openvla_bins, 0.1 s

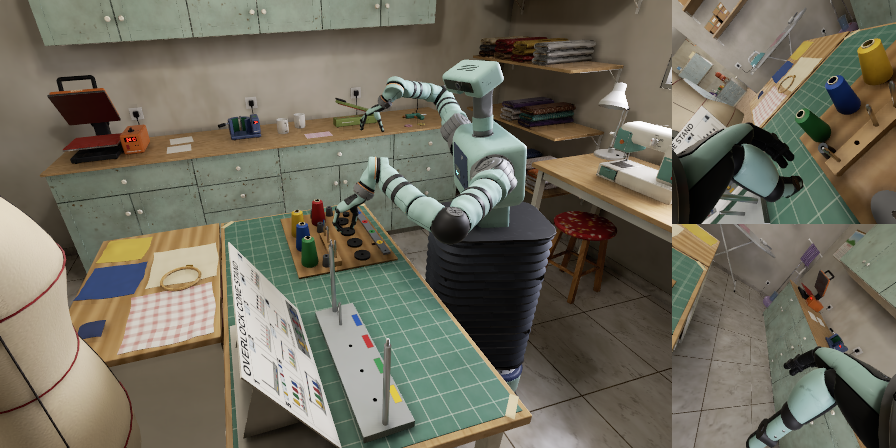R 160 -422 1721, 4 87 49, -89 -18 41, 81, tips 13 -10 103, 18 89 104, 3 90 105. L 32 10 1201, 5 88 48, 96 -18 23, 20, tips 13 -23 104, 20 -55 105, 6 -56 105. Base. Camera 1607, -4 -88 -48

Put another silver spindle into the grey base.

128 128 128 128 128 128 255 128 128 128 128 128 128 128 128 128 120 123 144 128 128 128 63 128 128 128 128 128 128 128 128 128 128 128 128
